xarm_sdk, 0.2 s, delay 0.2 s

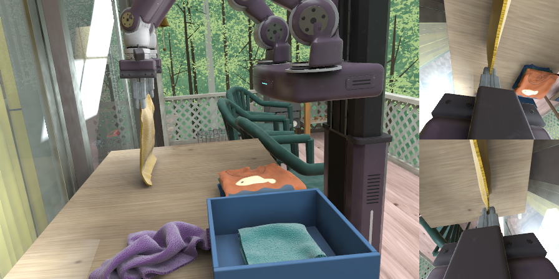R 499 -191 250, 6 0 -100, 100 0 6, 4. L 501 41 249, 6 7 -100, -100 1 -6, 3. Base. Camera 368 963 373, -6 -96 -26, -99 8 -8
right.set_servo_cartesian([499.4, -191.1, 249.9, 176.8, -0.2, 90.2])
right.set_gripper_position(38)
left.set_servo_cartesian([501.2, 40.7, 248.7, -176.6, 4.1, -90.2])
left.set_gripper_position(26)
base.move(0.0, 0.0, 0.0)

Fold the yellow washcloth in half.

right.set_servo_cartesian([470.4, -190.6, 242.3, 177.4, 0.0, 90.2])
right.set_gripper_position(0)
left.set_servo_cartesian([472.8, 41.0, 240.9, -177.4, 4.2, -90.3])
left.set_gripper_position(0)
base.move(0.0, -0.2, 0.0)
